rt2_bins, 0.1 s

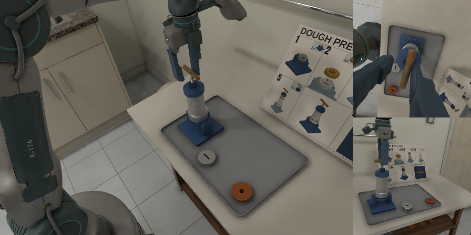R 430 332 253, -1 -1 -100, 95 31 -1, 38. Camera 354 -275 676, -1 72 -70, 97 -16 -18

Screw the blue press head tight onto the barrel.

0 124 125 141 131 125 128 137
